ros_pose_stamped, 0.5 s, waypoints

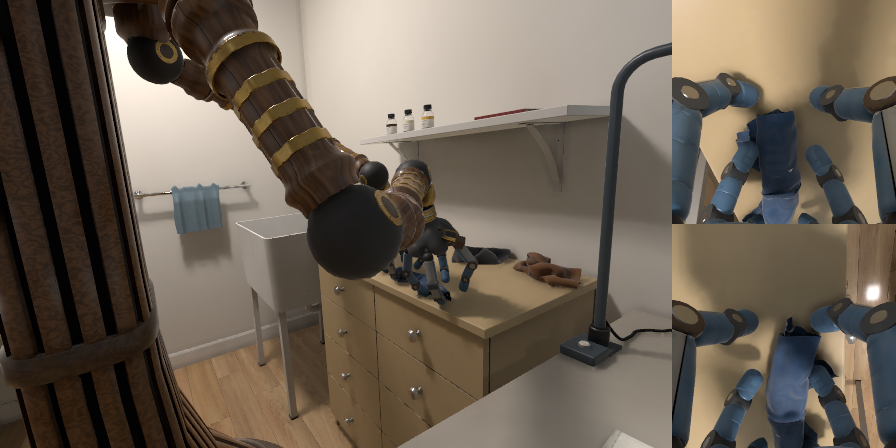R 603 -217 175, 26 -5 -96, -55 81 -19, 71, tips 0 -46 179, 47 0 180, 5 44 179, -46 0 179. L 636 -25 175, 26 -5 -96, 78 59 18, 71, tips 0 46 179, 47 2 180, 6 -45 179, -46 0 179. Base. Camera 0 -781 494, 48 86 -18, 86 -50 -7
right_pose: {position: {x: 0.6030, y: -0.2173, z: 0.1750}, orientation: {x: -0.301, y: 0.944, z: -0.063, w: 0.120}}
right_gripper: {position: 0.0705}
right_thumb: {thumb_x: 0.0000, thumb_y: -0.0458, thumb_z: 0.1792}
right_index: {index_x: 0.0473, index_y: -0.0003, index_z: 0.1797}
right_middle: {middle_x: 0.0052, middle_y: 0.0443, middle_z: 0.1792}
right_ring: {ring_x: -0.0461, ring_y: 0.0000, ring_z: 0.1787}
left_pose: {position: {x: 0.6359, y: -0.0247, z: 0.1751}, orientation: {x: 0.449, y: 0.883, z: 0.039, w: 0.128}}
left_gripper: {position: 0.0714}
left_thumb: {thumb_x: 0.0000, thumb_y: 0.0456, thumb_z: 0.1790}
left_index: {index_x: 0.0471, index_y: 0.0018, index_z: 0.1799}
left_middle: {middle_x: 0.0059, middle_y: -0.0454, middle_z: 0.1793}
left_ring: {ring_x: -0.0459, ring_y: 0.0004, ring_z: 0.1789}
base: {forward: 0.0000, left: 0.0000, turn_left: 0.000}

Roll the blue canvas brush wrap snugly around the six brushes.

right_pose: {position: {x: 0.6050, y: -0.2190, z: 0.1701}, orientation: {x: -0.303, y: 0.942, z: -0.067, w: 0.127}}
right_gripper: {position: 0.0717}
right_thumb: {thumb_x: 0.0000, thumb_y: -0.0459, thumb_z: 0.1792}
right_index: {index_x: 0.0507, index_y: -0.0035, index_z: 0.1812}
right_middle: {middle_x: 0.0024, middle_y: 0.0454, middle_z: 0.1785}
right_ring: {ring_x: -0.0460, ring_y: 0.0000, ring_z: 0.1791}
left_pose: {position: {x: 0.6385, y: -0.0229, z: 0.1695}, orientation: {x: 0.451, y: 0.881, z: 0.042, w: 0.137}}
left_gripper: {position: 0.0707}
left_thumb: {thumb_x: 0.0000, thumb_y: 0.0455, thumb_z: 0.1790}
left_index: {index_x: 0.0515, index_y: 0.0044, index_z: 0.1805}
left_middle: {middle_x: 0.0032, middle_y: -0.0446, middle_z: 0.1785}
left_ring: {ring_x: -0.0457, ring_y: 0.0004, ring_z: 0.1792}
base: {forward: 0.0006, left: -0.0001, turn_left: 0.000}
